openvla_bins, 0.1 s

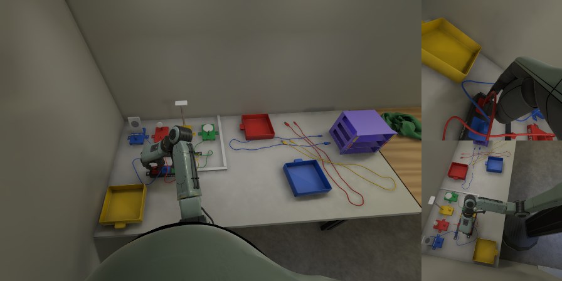R -257 124 905, -10 59 80, -100 -8 -6, 1, tips 19 43 148, 22 73 151, 8 54 76, -13 52 68. Base. Head -17 51. Camera 848, 0 -62 -78

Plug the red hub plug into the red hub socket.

127 127 129 133 131 130 0 128 128 128 128 128 128 128 128 128 128 128 128 128 128 128 128 128
